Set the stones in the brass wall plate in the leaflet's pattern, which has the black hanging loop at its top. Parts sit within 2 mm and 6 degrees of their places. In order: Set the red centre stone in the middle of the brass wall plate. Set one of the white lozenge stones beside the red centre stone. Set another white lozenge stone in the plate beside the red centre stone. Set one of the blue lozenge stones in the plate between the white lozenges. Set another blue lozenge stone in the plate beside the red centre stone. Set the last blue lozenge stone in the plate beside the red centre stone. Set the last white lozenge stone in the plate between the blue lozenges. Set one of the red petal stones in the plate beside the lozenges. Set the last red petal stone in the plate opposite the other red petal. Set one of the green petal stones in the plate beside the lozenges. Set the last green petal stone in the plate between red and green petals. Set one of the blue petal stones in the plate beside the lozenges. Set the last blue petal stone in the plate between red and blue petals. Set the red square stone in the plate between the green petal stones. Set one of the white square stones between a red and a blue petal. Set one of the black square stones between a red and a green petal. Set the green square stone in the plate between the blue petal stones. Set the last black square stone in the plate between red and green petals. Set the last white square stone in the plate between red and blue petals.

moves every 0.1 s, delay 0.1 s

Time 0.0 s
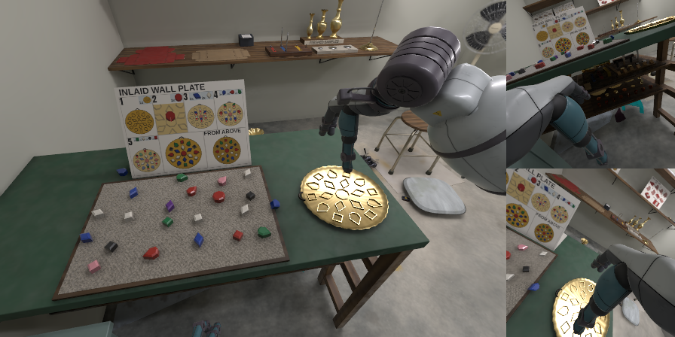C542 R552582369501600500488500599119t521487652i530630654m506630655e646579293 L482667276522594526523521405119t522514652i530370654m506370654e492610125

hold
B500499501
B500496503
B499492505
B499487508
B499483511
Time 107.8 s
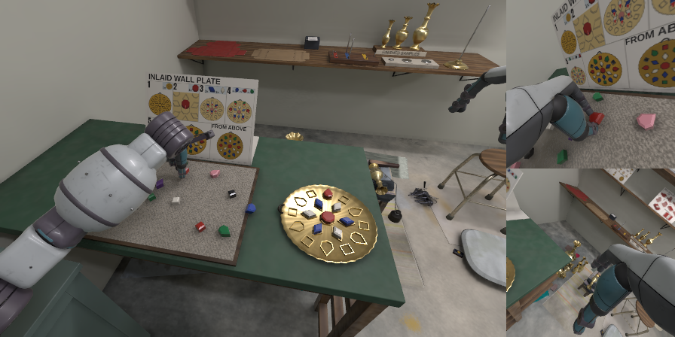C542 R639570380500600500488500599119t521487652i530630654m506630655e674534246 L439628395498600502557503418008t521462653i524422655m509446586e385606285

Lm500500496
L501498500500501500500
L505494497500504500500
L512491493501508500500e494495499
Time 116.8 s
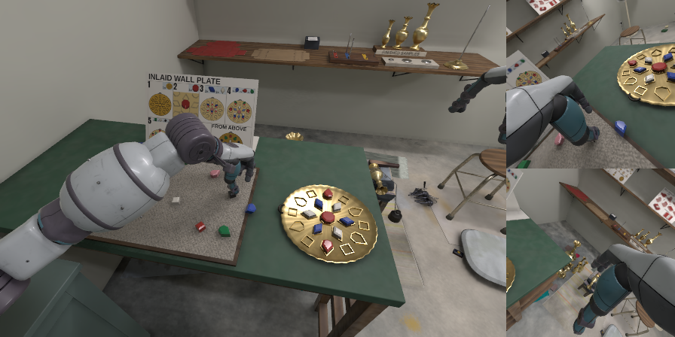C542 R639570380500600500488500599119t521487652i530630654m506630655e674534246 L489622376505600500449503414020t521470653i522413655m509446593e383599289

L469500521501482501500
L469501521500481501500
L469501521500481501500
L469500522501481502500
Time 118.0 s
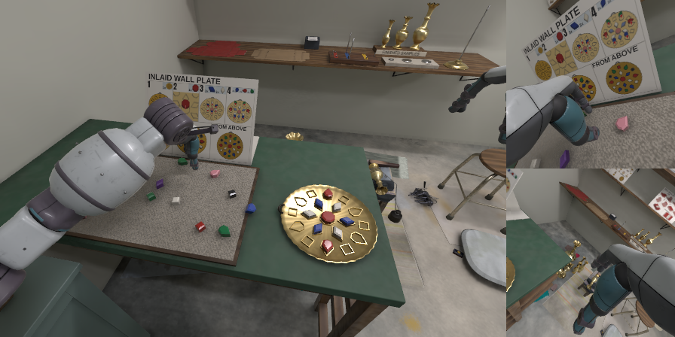C542 R639570380500600500488500599119t521487652i530630654m506630655e674534246 L448622403501600503529503404020t521470653i522413655m509446593e383598291

L471504522500482501500
L474508519500484502500e508496509
L478512516500486502500
L484512511500489501500
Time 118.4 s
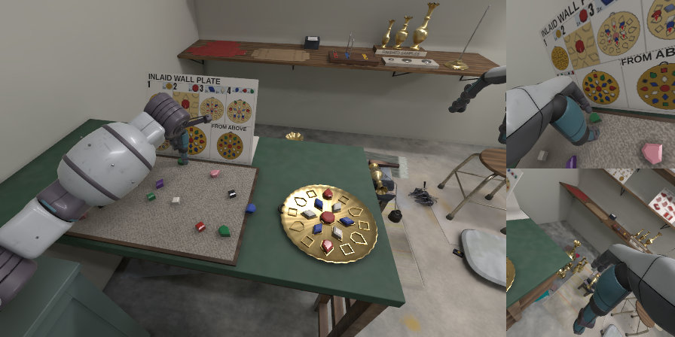C542 R639570380500600500488500599119t521487652i530630654m506630655e674534246 L436626412499600503553503415020t521470653i522413655m509446593e387597294

L489510508500493501500
L494506504500497501500
L498503502
hold
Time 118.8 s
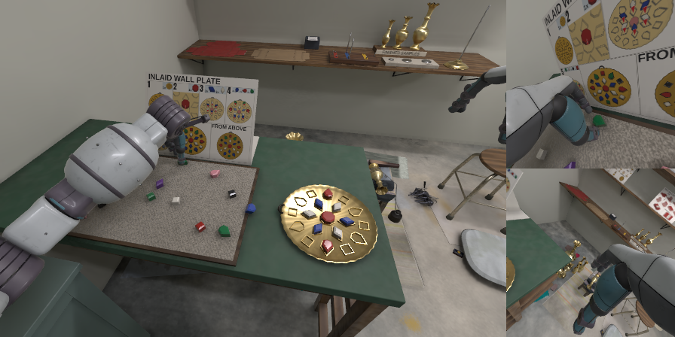C542 R639570380500600500488500599119t521487652i530630654m506630655e674534246 L434628414498600502557503418020t521470653i522413655m509446593e388597295

hold
L500500500500499500500
hold
hold
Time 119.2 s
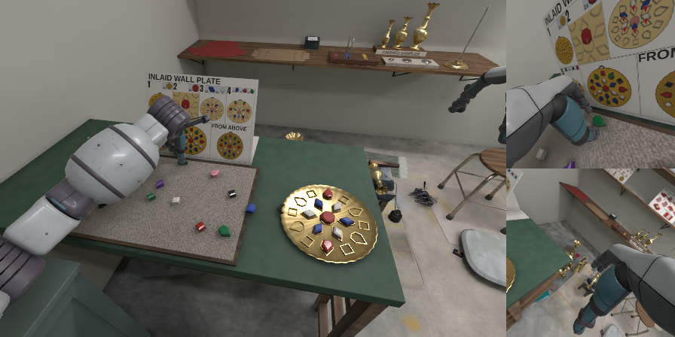C542 R639570380500600500488500599119t521487652i530630654m506630655e674534246 L434628414498600502557503418020t521470653i522413655m509446593e389597295

L500503500500499501500
L499506501500498501500
L499510501500497501500
L499511501
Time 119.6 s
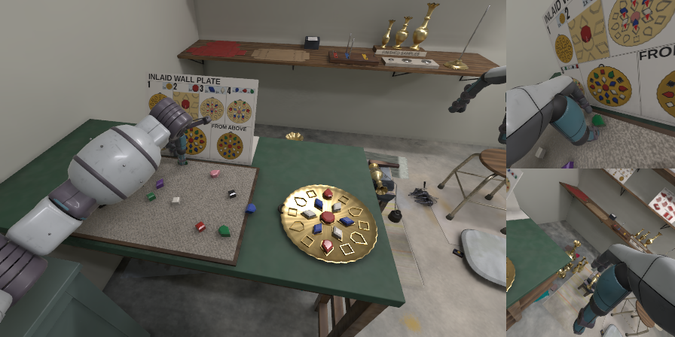C542 R639570380500600500488500599119t521487652i530630654m506630655e674534246 L433630414497600502560504420020t521470653i522413655m509446593e390598295

L500510500
L500507500t500499500i500503500
Lt500495500i501506500
L500501500i501506500
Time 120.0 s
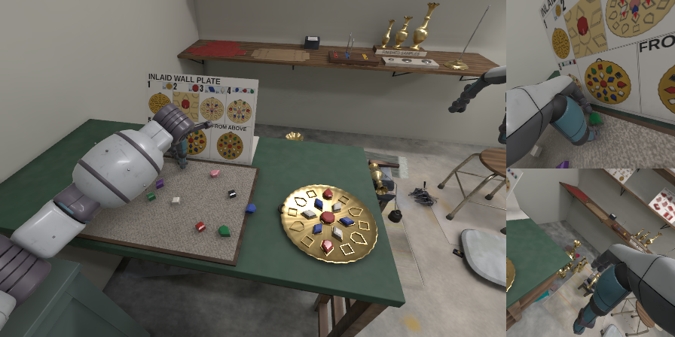C542 R639570380500600500488500599119t521487652i530630654m506630655e674534246 L433634414497600502560504420018t521469653i523416655m509446593e390600295

L500501500i501506500
Lt500496500i500506500
Li500506500
L500500500t500496500i500506500
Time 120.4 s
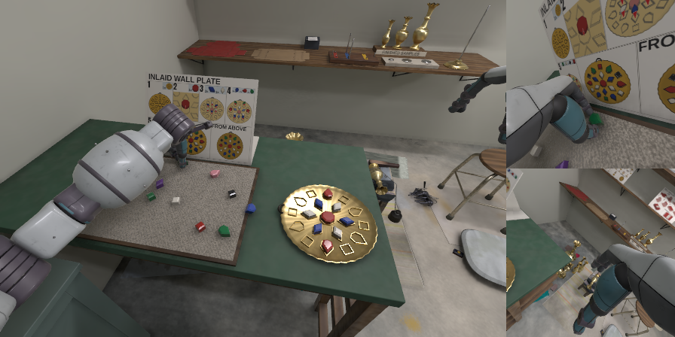C542 R639570380500600500488500599119t521487652i530630654m506630655e674534246 L433634414497600502560504420011t521465653i523423656m509446593e390600295

L500498500t500499500i500503499
L500494500t500494499i501507498m500500498
L500488500t501492498i502509497m500501496
L500484500t501494498i501505498
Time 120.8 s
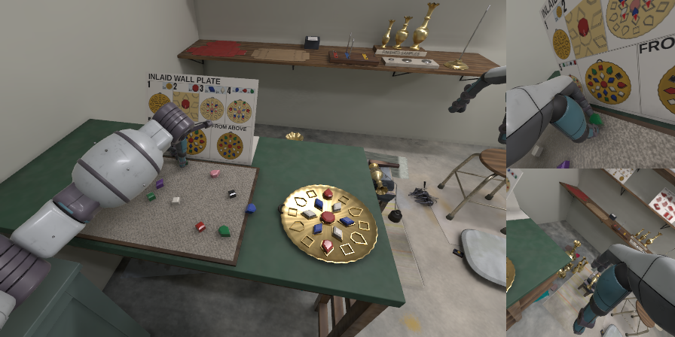C542 R639570380500600500488500599119t521487652i530630654m506630655e674534246 L433630414497600503560504420009t521465653i524425655m509446590e390599295

L500489500t501493499i501506499m500500496e497493503
L500496500m500500496
Lm500500496
hold
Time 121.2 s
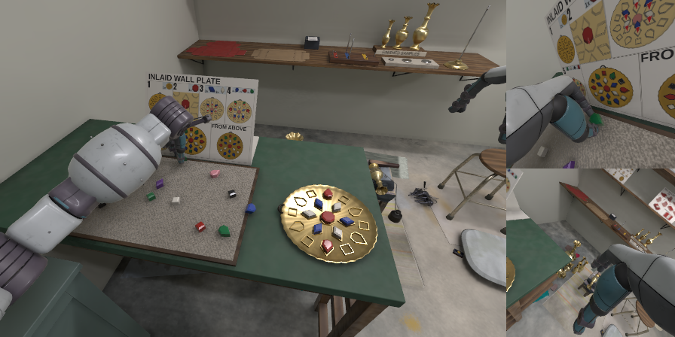C542 R639570380500600500488500599119t521487652i530630654m506630655e674534246 L433628414497600502560504420009t521464654i524424656m509446586e389597296

L501499500m500500497
L505495497500503500500
L510491493500508500500
L517493489500513500500m500499498
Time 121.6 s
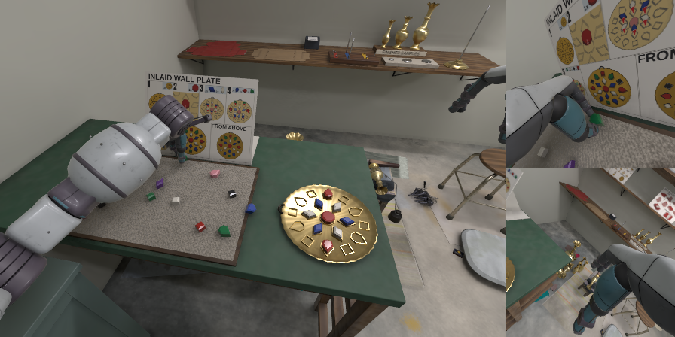C542 R639570380500600500488500599119t521487652i530630654m506630655e674534246 L435626413497600503556504417009t521464654i524424656m509446583e388597295

L522498485500516499500
L525500483500518499500
L526500482500519499500t501493498i501508498m500499499
L527500483500520499500t501491498i501509497m500499498
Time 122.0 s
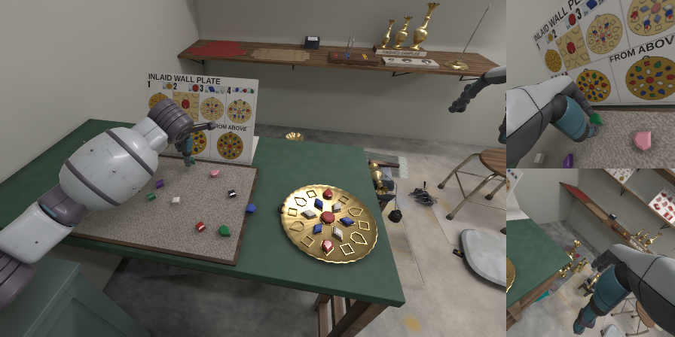C542 R639570380500600500488500599119t521487652i530630654m506630655e674534246 L446626406498600504533504406009t521464654i524424656m509445582e385598291

L526501483500520499500t501490497i501510497e490499492
L526501482500520499500t502489497i502511496m500500498e490498493
L527500482500520499500t502488497i502512497e492499494
L527500482499520499500t502487497i502512496m500500499
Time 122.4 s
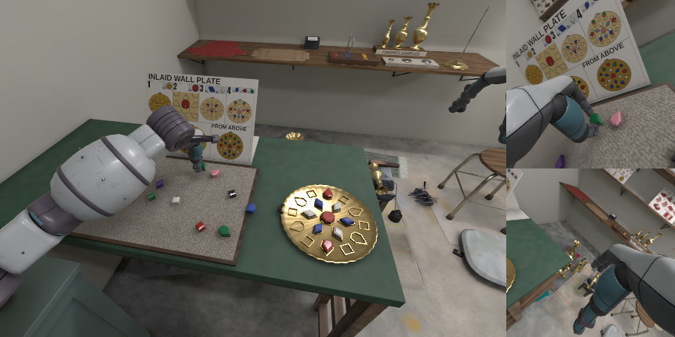C542 R639570380500600500488500599119t521487652i530630654m506630655e674534246 L457626399499600504504504400009t521464653i524425655m509445579e381598288

L527500482499520499500
L527501482499520499500
L527501482500520499500
L527500483500520499500
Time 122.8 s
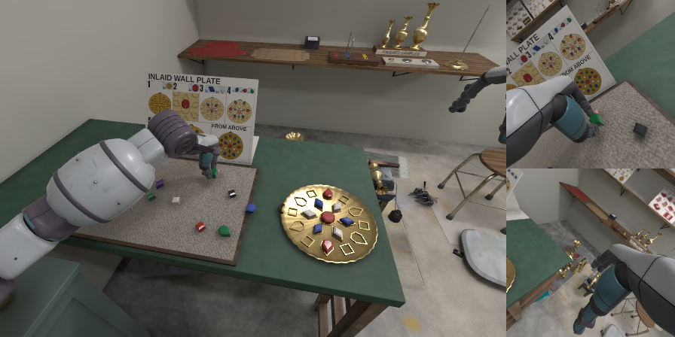C542 R639570380500600500488500599119t521487652i530630654m506630655e674534246 L469626391500600504475504403009t521464653i524425655m509444579e380598287

L527500483499520499500
L527500483499520499500
L527501483499520499500
L527500483499520499500e502496505
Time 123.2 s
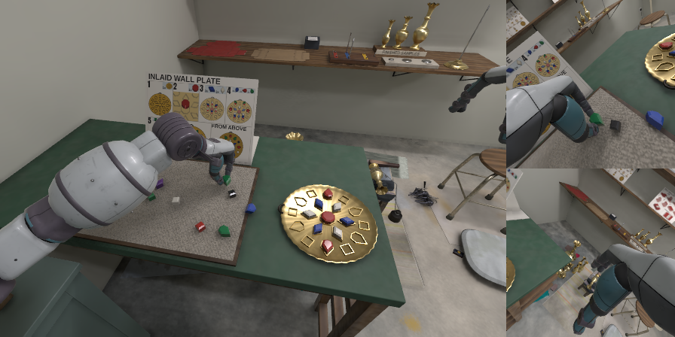C542 R639570380500600500488500599119t521487652i530630654m506630655e674534246 L480626384502600503448504415009t521464653i524425655m509444579e380597288

L527500483499520499500e503495506
L527500483500520499500
L527500482499520499500
L527500483499520500500
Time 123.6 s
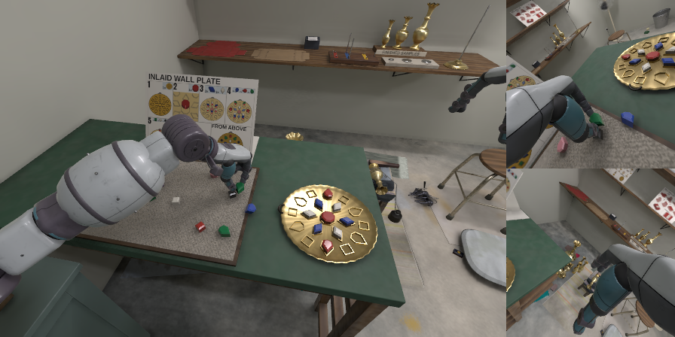C542 R639570380500600500488500599119t521487652i530630654m506630655e674534246 L492626377503600502426504433009t521464653i524425655m509444579e382596291

L527500483499520500500
L528500483499520500500t502489497i502510497
L527500483499519499500t502488497i502511497
L527500483499519499500t502487497
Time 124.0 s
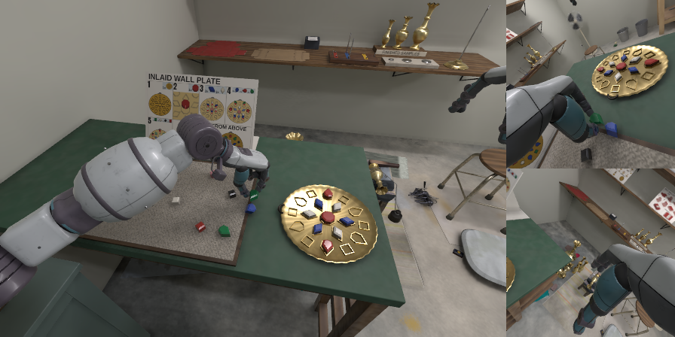C542 R639570380500600500488500599119t521487652i530630654m506630655e674534246 L505626368504600501408504460009t522464653i524425655m509444579e388596295

L527501483499520500500t501489497i501510497
L527500483499520500500t502491498i501509498
L527500483499520500500t501490497i501511497
L528499483499520500500t502488497
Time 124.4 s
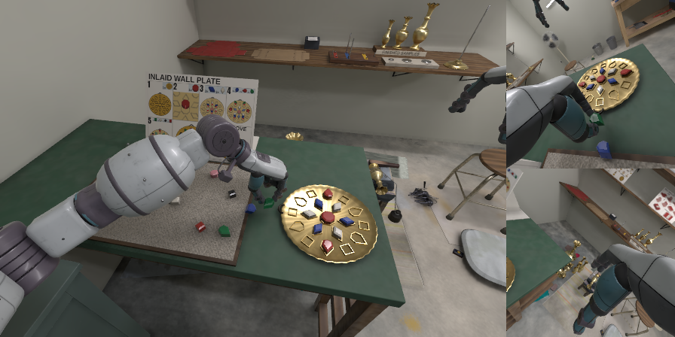C542 R639570380500600500488500599119t521487652i530630654m506630655e674534246 L515626362504600499401504486009t522464653i524424655m509445579e396596301

L527500483499519500500i502513496
L527500482500519500500
L527501483500519500500t501490498i502511497
L524504485499517500500t501493499i501507498
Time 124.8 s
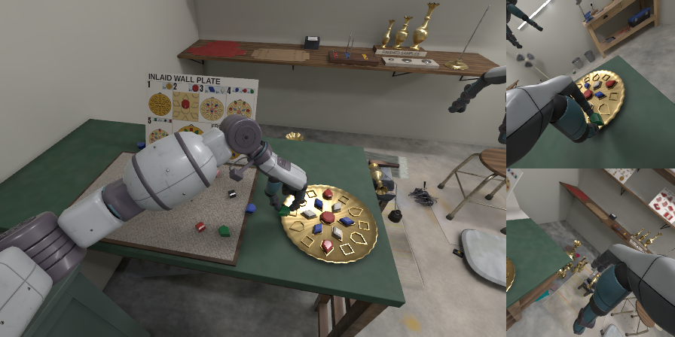C542 R639570380500600500488500599119t521487652i530630654m506630655e674534246 L527626355504600498401504514009t522464653i524425655m509445579e406596307

L520509487499515501500t501495499i501506499m500500501
L514511491500511500500t501493498i501507498
L510509494500507500500t501494498i501506498e510500504
L505506497m500500501
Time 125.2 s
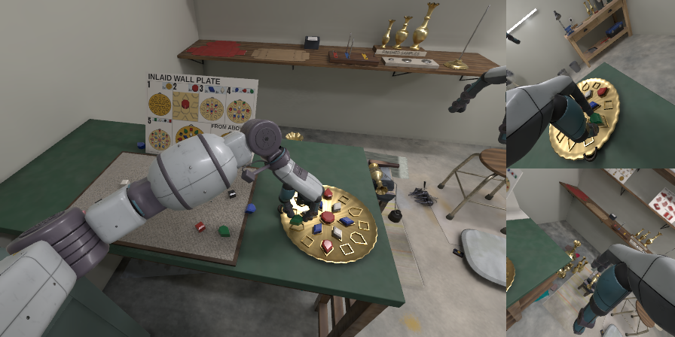C542 R639570380500600500488500599119t521487652i530630654m506630655e674534246 L533630350503600497405504531010t522464653i524424655m509445580e413597309

L503502499500501500500m500500501
hold
hold
hold
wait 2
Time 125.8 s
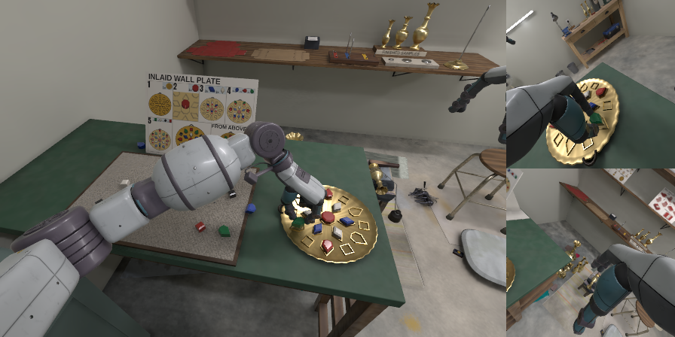C542 R639570380500600500488500599119t521487652i530630654m506630655e674534246 L534630350503600497405504532010t522464653i524424655m509445581e414597309

L500502500498501501500
L501503501497502502500
L501505501
L501505501499501501500
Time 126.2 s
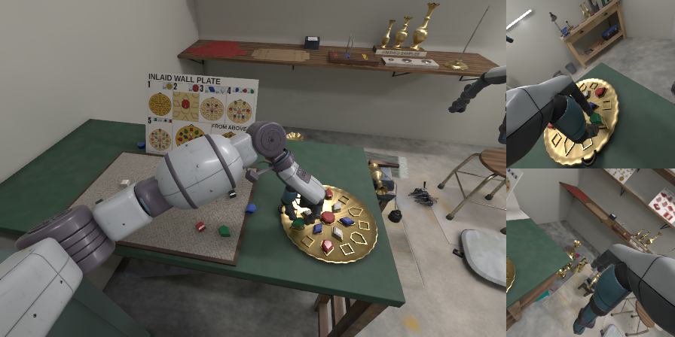C542 R639570380500600500488500599119t521487652i530630654m506630655e674534246 L534632350501600494406503533010t522464653i524424655m509445581e416597310

L500506500
L500504500
L500503500
Lt500495499i500504499m500500501
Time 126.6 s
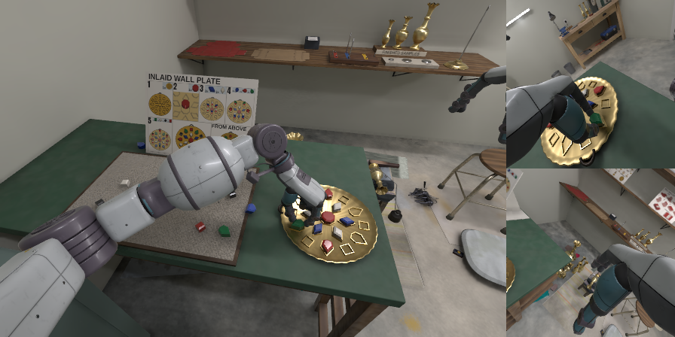C542 R639570380500600500488500599119t521487652i530630654m506630655e674534246 L534634351501600494406503534010t522464653i524424655m509445581e417597310

L500501500t500498500i500501500
Lt500501500i500499500m500500499
L500501500m500500499
Lt500501500
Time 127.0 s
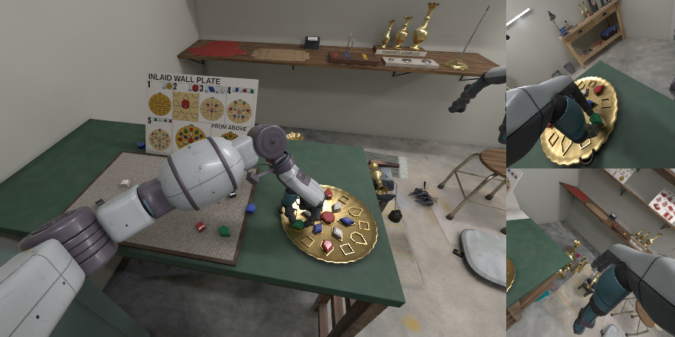C542 R639570380500600500488500599119t521487652i530630654m506630655e674534246 L534634351501600494406503534012t522466653i524423655m509445580e417598310

Lt500501500i500499500
Lt500503500i499497500
hold
Li499497500m500500502
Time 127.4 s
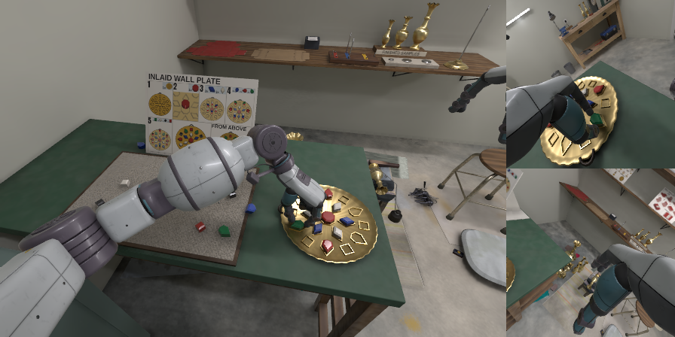C542 R639570380500600500488500599119t521487652i530630654m506630655e674534246 L534634351501600494406503534015t522468653i523421655m509445580e417598310

Li500496500m500502505
Lt500499500m500503506
Lt500498500m500502506
L500497500m500502505
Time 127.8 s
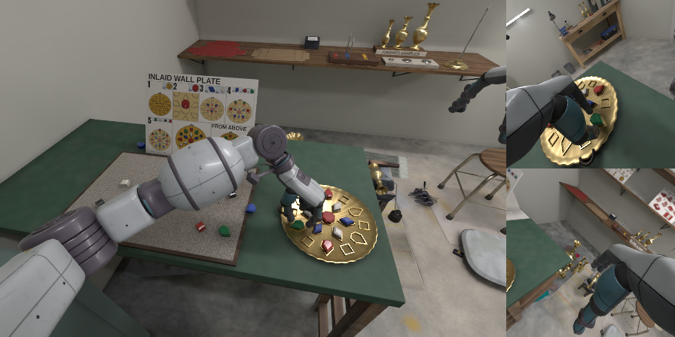C542 R639570380500600500488500599119t521487652i530630654m506630655e674534246 L534634351501600494406503534015t522467653i523417655m509447587e417598310

L500494500m500500503
L500490500m500500503
L498487500
L489484499500498500500m500499502
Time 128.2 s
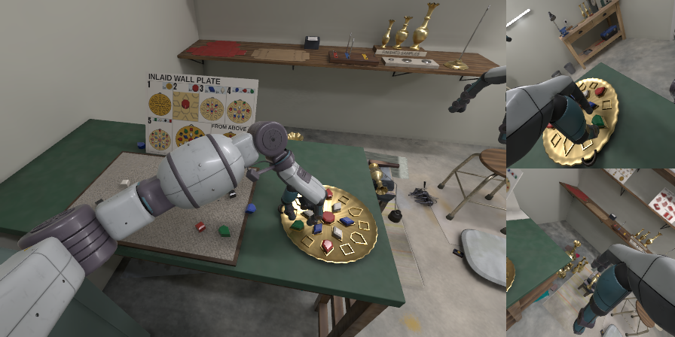C542 R639570380500600500488500599119t521487652i530630654m506630655e674534246 L534630351501600494406503534014t522467653i523417655m509448590e416596311

L477482498501496499500t500502500i500499499
L463482496501493499500t500504500i499497499m500499502
L452484494501491499500i499497500m499499502e452494481
L445491494501490499500e446495474
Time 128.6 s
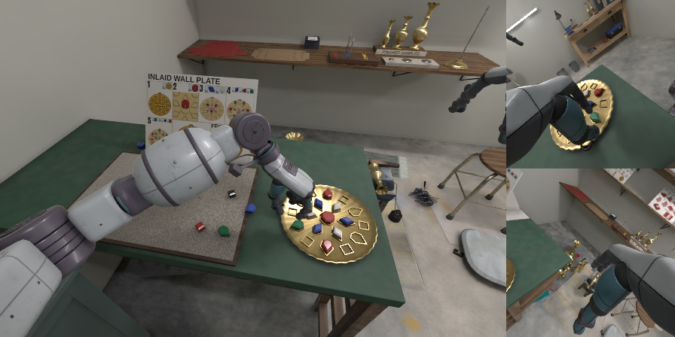C542 R639570380500600500488500599119t521487652i530630654m506630655e674534246 L520623349502600496403503525019t521470653i523414654m509447592e401594305

L443497494501489500500
L442502494500489500500m500499500
L444504494501489500500
L450510494501490500500
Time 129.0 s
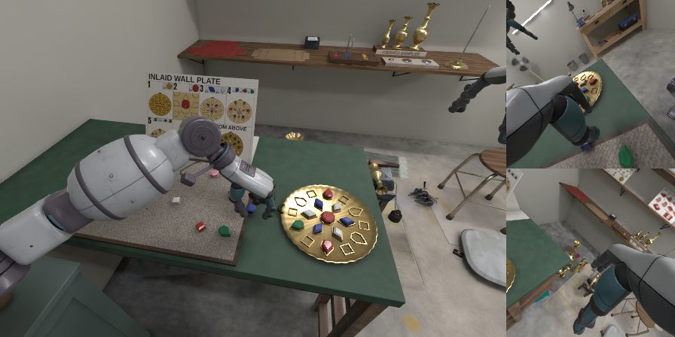C542 R639570380500600500488500599119t521487652i530630654m506630655e674534246 L496623346503600499400503509021t521470653i522413655m508446593e379593290

L458513495501492500500
L469512497500495500500
L479510498500497500500e483497484
L489507499500498500500
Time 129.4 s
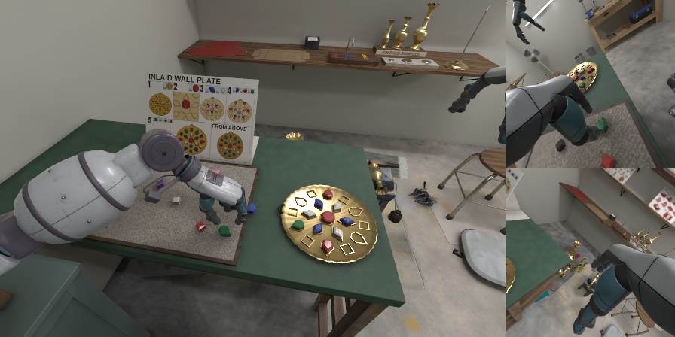C542 R639570380500600500488500599119t521487652i530630654m506630655e674534246 L481628344504600500400504499021t521471653i522413655m508446593e369593279

L495503500
hold
hold
hold
L500503500500499500500
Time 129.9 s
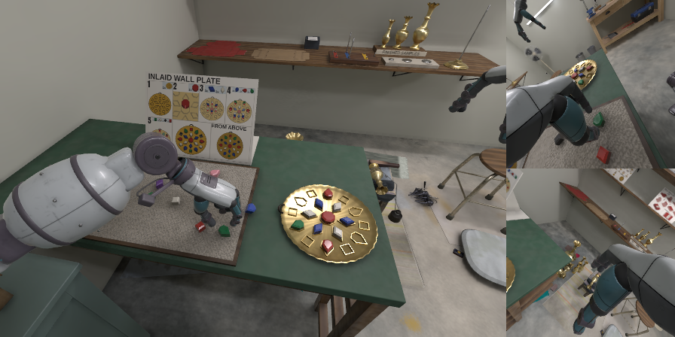C542 R639570380500600500488500599119t521487652i530630654m506630655e674534246 L480628344504600500400504499021t521471653i522413655m508446593e367593278

L499506499
L499510499500499500500
L499511499
L500510500
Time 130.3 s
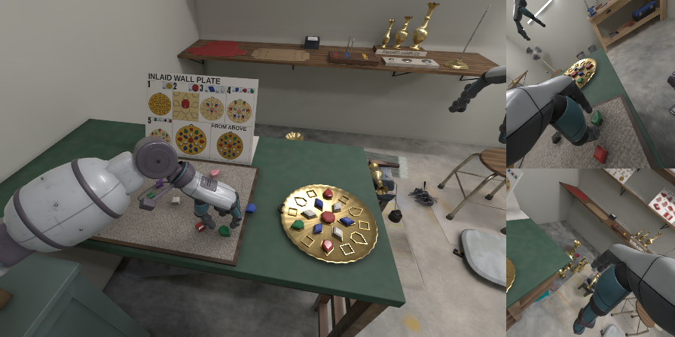C542 R639570380500600500488500599119t521487652i530630654m506630655e674534246 L480631344504600500400504497021t521471653i522413655m508446593e367594276

L500506500t500499500i500503500
L501503500t500496500i501506500
L500502500i501506500
Lt500496500i501506500
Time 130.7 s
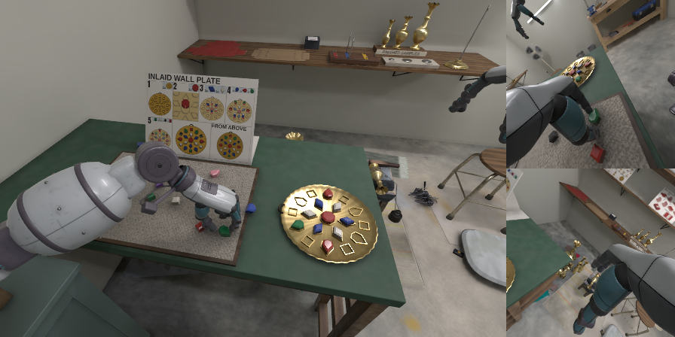C542 R639570380500600500488500599119t521487652i530630654m506630655e674534246 L480633344504600500400504497016t522468653i523419655m508446593e367595276

Lt500496500i501506500
Lt500496500i501506500
L501501500t500495500i500506500
L501498500t500495500i500506500
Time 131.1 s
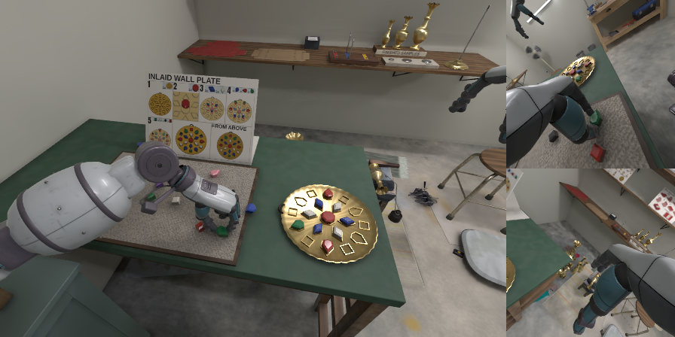C542 R639570380500600500488500599119t521487652i530630654m506630655e674534246 L480633344504600500400504497012t522467654i524424655m508445593e367595276

L501494500t500498499i500502499
L500488500t500495499i501506498m500500499
L500485500t501491498i502509497m500501496
L500490500t501494499i501505499
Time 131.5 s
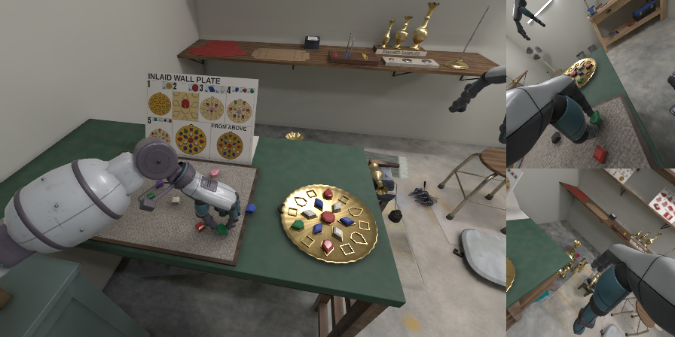C542 R639570380500600500488500599119t521487652i530630654m506630655e674534246 L480629344504600500400504497010t521466653i524426655m508446592e367593277

L500496500t501494499i501505499m500500496
Lm500500496
Lm500500496
hold
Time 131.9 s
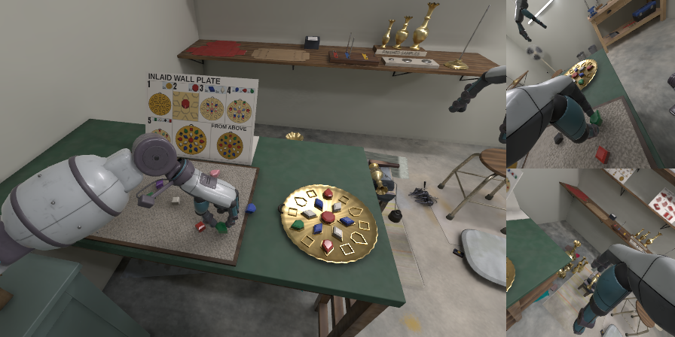C542 R639570380500600500488500599119t521487652i530630654m506630655e674534246 L480628344504600500400504497010t521466653i524425655m508446586e367593277

L500498500m500500496
L500495500
L500492500
L500490500499499500500
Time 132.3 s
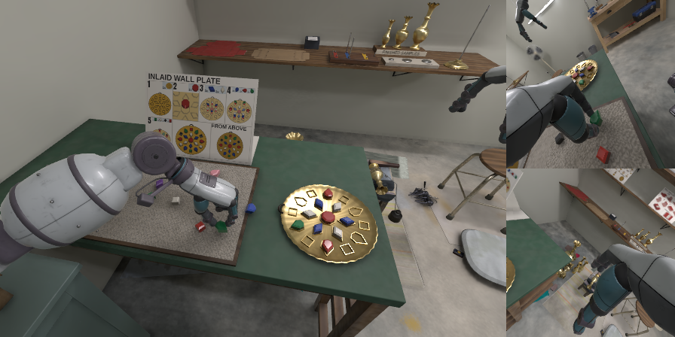C542 R639570380500600500488500599119t521487652i530630654m506630655e674534246 L480626344504600500400504497010t521466653i524425655m508446583e367592277

L499488501499496500500
L498488502500492500500
L497492504500488500500
L496497505500484500500
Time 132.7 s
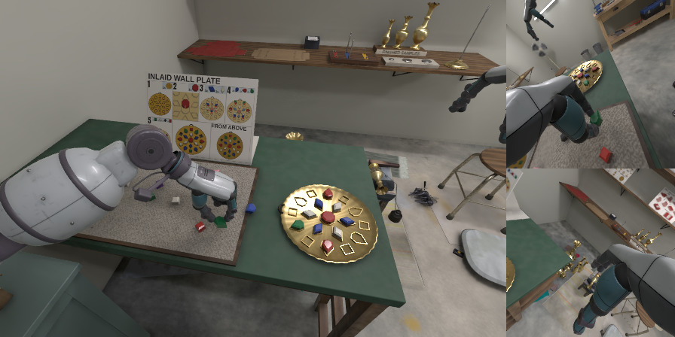C542 R639570380500600500488500599119t521487652i530630654m506630655e674534246 L479622345504600500401504486010t521466653i524425655m508446582e365591277

L495500505500482500500
L495501506501481500500t501493499i501506498m500499499e491497489
L495500506501480500500t501492498i501508497m500499498
L495499506501480500500t501491498i501509497
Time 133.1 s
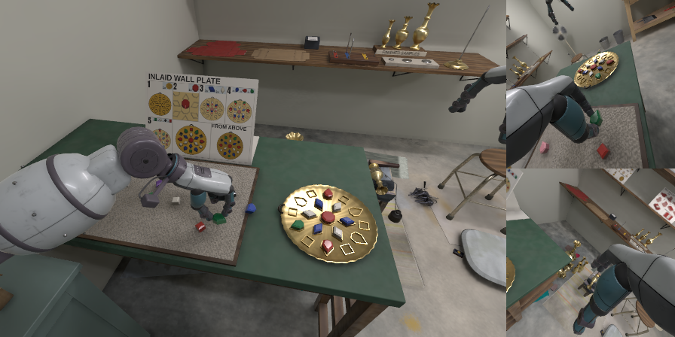C542 R639570380500600500488500599119t521487652i530630654m506630655e674534246 L477622348503600501409503460010t521465653i524426655m508445582e362590273

L495500505500480500500t501490497i501510497m500499498
L496500506500480499500t501489497i501511497
L496500506501481499500t502488497i502512497m500500498
L495500506501481500500
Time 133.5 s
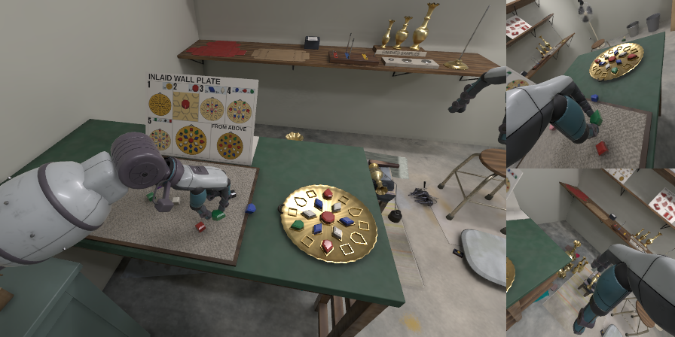C542 R639570380500600500488500599119t521487652i530630654m506630655e674534246 L475622350503600502424504435010t521465653i524426655m509444580e362592270

L495500506501480501500
L496500505500480501500
L496500506500481500500
L495500506501481500500
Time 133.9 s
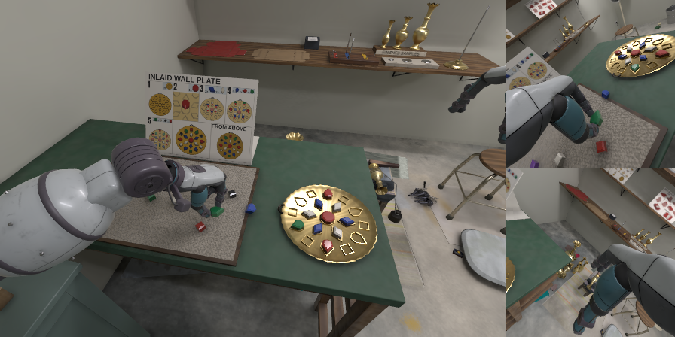C542 R639570380500600500488500599119t521487652i530630654m506630655e674534246 L473622353503600502446503416009t521465653i524426655m509445579e363595270

L495500506500480501500
L495500506500480501500e509507507
L496500506500480501500
L496500506500480501500
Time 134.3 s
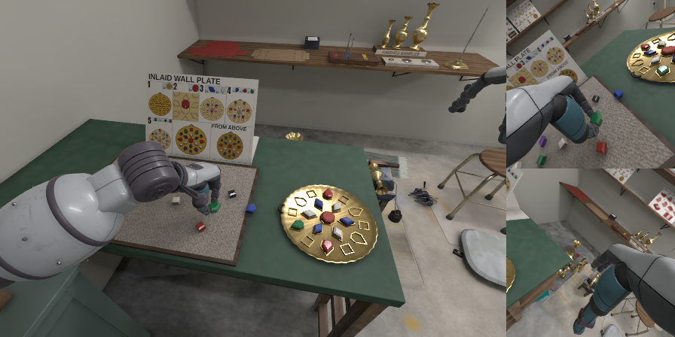C542 R639570380500600500488500599119t521487652i530630654m506630655e674534246 L471622355502600503473503404009t521465653i524426655m509445579e367599272

L496500506500481501500
L496500506500481501500
L496501506500480501500
L496503506500480501500
